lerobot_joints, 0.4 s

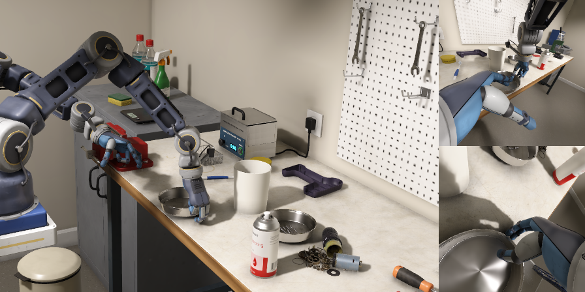R joints -30 61 -38 97 44 33 61, 730 -106 27, 5 46 -89, 4 -89 -46, 33, tips 13 17 105, 20 61 105, 5 63 105, -8 34 56. L joints 75 84 68 128 -27 14 -8, 579 66 135, -29 -80 -53, -94 34 0, 81, tips 13 11 103, 20 -89 104, 5 -90 105, -8 -34 55. Torso joints 680. Camera -98 -1566 836, 49 80 -34, 86 -51 4
{"right_j1.pos": -30.1, "right_j2.pos": 61.5, "right_j3.pos": -37.9, "right_j4.pos": 96.8, "right_j5.pos": 44.4, "right_j6.pos": 33.3, "right_j7.pos": 61.2, "right_grip.pos": 40, "right_thumb_x.pos": 12.7, "right_thumb_y.pos": 16.8, "right_thumb_z.pos": 104.6, "right_index_x.pos": 19.9, "right_index_y.pos": 61.3, "right_index_z.pos": 105.4, "right_middle_x.pos": 5.3, "right_middle_y.pos": 62.6, "right_middle_z.pos": 105.1, "right_ring_x.pos": -8.2, "right_ring_y.pos": 33.5, "right_ring_z.pos": 55.6, "left_j1.pos": 74.7, "left_j2.pos": 83.7, "left_j3.pos": 68.0, "left_j4.pos": 127.6, "left_j5.pos": -27.1, "left_j6.pos": 14.4, "left_j7.pos": -8.3, "left_grip.pos": 100, "left_thumb_x.pos": 13.0, "left_thumb_y.pos": 10.6, "left_thumb_z.pos": 103.2, "left_index_x.pos": 20.0, "left_index_y.pos": -89.0, "left_index_z.pos": 104.3, "left_middle_x.pos": 4.9, "left_middle_y.pos": -89.6, "left_middle_z.pos": 105.3, "left_ring_x.pos": -8.0, "left_ring_y.pos": -34.1, "left_ring_z.pos": 55.1, "t1.pos": 680.2}

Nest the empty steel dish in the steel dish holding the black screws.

{"right_j1.pos": -30.1, "right_j2.pos": 61.6, "right_j3.pos": -37.8, "right_j4.pos": 96.8, "right_j5.pos": 44.4, "right_j6.pos": 33.2, "right_j7.pos": 61.2, "right_grip.pos": 25, "right_thumb_x.pos": 12.8, "right_thumb_y.pos": 22.8, "right_thumb_z.pos": 104.6, "right_index_x.pos": 19.9, "right_index_y.pos": 55.6, "right_index_z.pos": 105.1, "right_middle_x.pos": 5.3, "right_middle_y.pos": 56.6, "right_middle_z.pos": 105.3, "right_ring_x.pos": -8.2, "right_ring_y.pos": 33.3, "right_ring_z.pos": 55.4, "left_j1.pos": 74.7, "left_j2.pos": 83.7, "left_j3.pos": 68.0, "left_j4.pos": 127.6, "left_j5.pos": -27.1, "left_j6.pos": 14.4, "left_j7.pos": -8.3, "left_grip.pos": 100, "left_thumb_x.pos": 13.1, "left_thumb_y.pos": 10.6, "left_thumb_z.pos": 102.7, "left_index_x.pos": 19.9, "left_index_y.pos": -89.9, "left_index_z.pos": 104.3, "left_middle_x.pos": 4.9, "left_middle_y.pos": -89.6, "left_middle_z.pos": 105.3, "left_ring_x.pos": -8.0, "left_ring_y.pos": -33.9, "left_ring_z.pos": 54.8, "t1.pos": 680.1}
